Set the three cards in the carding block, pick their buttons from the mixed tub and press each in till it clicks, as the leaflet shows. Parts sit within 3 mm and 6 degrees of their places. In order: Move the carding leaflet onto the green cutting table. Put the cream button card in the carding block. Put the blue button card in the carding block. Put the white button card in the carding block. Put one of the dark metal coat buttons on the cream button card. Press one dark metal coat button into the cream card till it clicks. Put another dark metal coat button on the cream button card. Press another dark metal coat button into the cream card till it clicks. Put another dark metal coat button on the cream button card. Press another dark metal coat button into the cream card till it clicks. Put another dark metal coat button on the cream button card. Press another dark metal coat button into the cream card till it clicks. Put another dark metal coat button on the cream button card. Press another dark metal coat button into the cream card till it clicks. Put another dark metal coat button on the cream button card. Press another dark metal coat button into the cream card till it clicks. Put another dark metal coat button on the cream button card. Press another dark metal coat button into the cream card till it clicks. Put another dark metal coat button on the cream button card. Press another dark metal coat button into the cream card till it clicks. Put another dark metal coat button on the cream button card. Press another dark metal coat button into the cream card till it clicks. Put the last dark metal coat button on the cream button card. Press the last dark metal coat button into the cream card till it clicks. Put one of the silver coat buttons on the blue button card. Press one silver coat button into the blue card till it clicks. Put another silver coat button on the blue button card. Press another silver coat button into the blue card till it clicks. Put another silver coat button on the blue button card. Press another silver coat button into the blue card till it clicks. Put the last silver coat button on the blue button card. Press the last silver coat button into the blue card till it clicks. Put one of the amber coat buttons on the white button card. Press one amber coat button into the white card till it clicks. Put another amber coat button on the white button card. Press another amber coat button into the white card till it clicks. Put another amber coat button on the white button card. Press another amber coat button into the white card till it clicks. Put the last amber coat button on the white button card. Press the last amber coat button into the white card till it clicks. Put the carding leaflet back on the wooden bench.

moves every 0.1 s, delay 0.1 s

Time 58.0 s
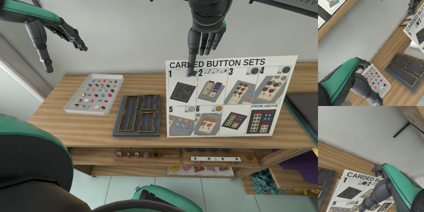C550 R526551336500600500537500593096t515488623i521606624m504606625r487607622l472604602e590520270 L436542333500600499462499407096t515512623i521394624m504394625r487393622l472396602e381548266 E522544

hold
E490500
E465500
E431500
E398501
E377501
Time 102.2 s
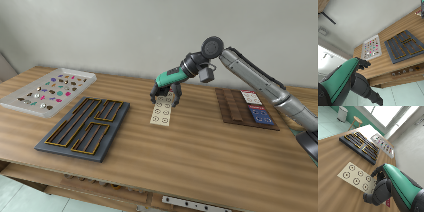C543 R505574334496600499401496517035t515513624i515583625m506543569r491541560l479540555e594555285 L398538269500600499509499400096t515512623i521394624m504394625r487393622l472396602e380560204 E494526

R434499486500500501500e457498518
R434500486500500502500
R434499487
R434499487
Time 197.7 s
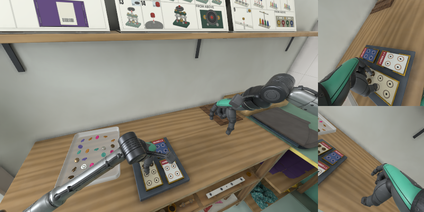C533 R562580344501600499464501593049t515503625i515591625m506543574r490540566l478539560e625549259 L495618323497599489474489404017t515476624i515432625m506456574r490460566l478461559e418590263 E494526

L500500499t500495500i500502501
L498495500
L491489505500498500500i500501500
L481486513503495500500t500498499i500502499m500500499r500500499l501500499
L467489521504490499500t500499500i500502500m500500501r499500500l501500500
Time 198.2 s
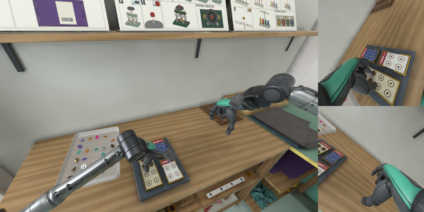C533 R562580344501600499464501593049t515503625i515591625m506543574r490540566l478539560e625549258 L493616323496599489475488404011t515471624i515434626m506457574r490460566l478461559e418589263 E494526

L457495527505487499500
L451499530506485500500t500501500m500500501
L450501531506485500500
L451503531505485500500r501500500
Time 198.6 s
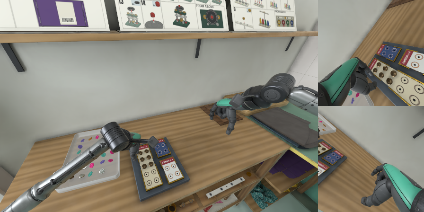C533 R562580344501600499464501593049t515503625i515591625m506543574r490540566l478539560e625549259 L478613334499600495491495401010t515470624i515435626m506457575r490460566l479461559e411587260 E494526

L451506532503485500500e488493496
L452509531502485500500e491493499
L453511530501486500500
L463509524501489500500
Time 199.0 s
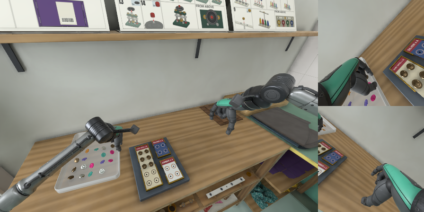C533 R562580344501600499464501593049t515503625i515591625m506543574r490540566l478539560e625549259 L458616347500600499513499401010t515471624i515435626m506457575r490460566l479461559e406584259 E494526

L474506517500492500500
L488503508
L496501503
L500499500501500501500
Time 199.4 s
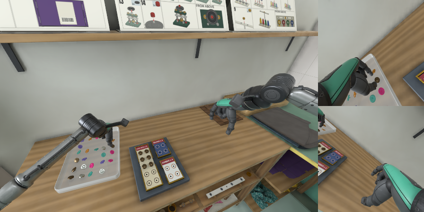C533 R562580344501600499464501593049t515503625i515591625m506543574r490540566l478539560e625549258 L446619354500600499524499403010t515471624i515435626m506457575r491460566l479461559e406583259 E494526

hold
hold
L501505500500499500500
L501510500
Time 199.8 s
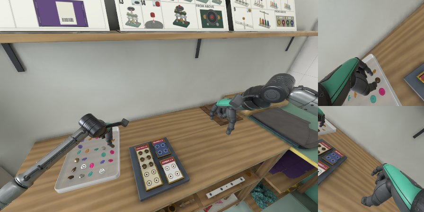C533 R562580344501600499464501593049t515503625i515591625m506543574r490540566l478539560e625549259 L446619355499600500524500403010t515471624i515435626m506457575r491460566l479461559e406583259 E494526

L501514499
L500513499
L500512500
L500509500
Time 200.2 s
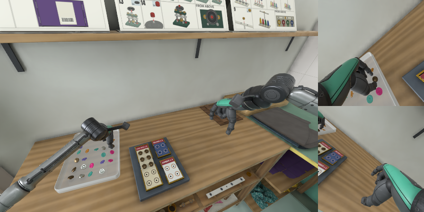C533 R562580344501600499464501593049t515503625i515591625m506543574r490540566l478539560e625549259 L446623354499600499525500403010t515471624i515435626m506457575r491460566l479461559e406585258 E494526

hold
hold
L500501500
hold
Lt500498501i500504500
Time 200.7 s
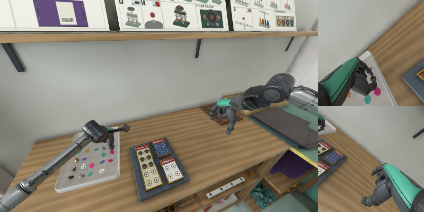C533 R562580344501600499464501593049t515503625i515591625m506543574r490540566l478539560e625549259 L446626355499600500525500403010t515471624i515436626m506457575r491460566l479461559e407586258 E494526

Lt500499500i500502499m500500499
Lt500499500i500503499r500500499l500500499
Lt500498499i500503499m500500498
Lr500500498
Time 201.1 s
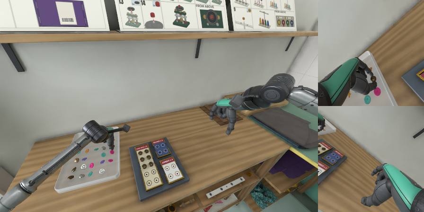C533 R562580344501600499464501593049t515503625i515591625m506543574r490540566l478539560e625549259 L446626355499600500525500403008t515470624i515438625m506457574r491460566l479461559e407585258 E494526

Ll500500499
Lm500500499
hold
Li500502500
L500500499
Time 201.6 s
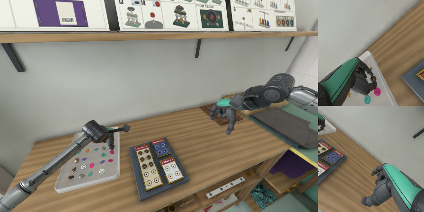C533 R562580344501600499464501593049t515503625i515591625m506543574r490540566l478539560e625549259 L446626355499600500525500403008t515470624i515438625m507456572r491460564l479461558e407586258 E494526

L500496499
L500490499
L502481498500501500500
L507476494500502500500t500498500
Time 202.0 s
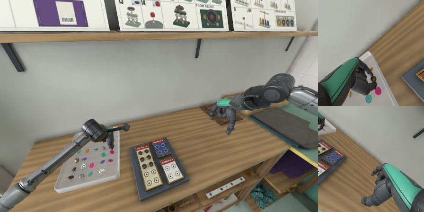C533 R562580344501600499464501593049t515503625i515591625m506543574r490540566l478539560e625549258 L446623354499600500525500403008t515470624i515438626m507456572r491460564l479461558e407585258 E494526

L519478485500506500500
L531483476500511500500
L541488467500515500500e497501496
L546490463500516500500e499502496
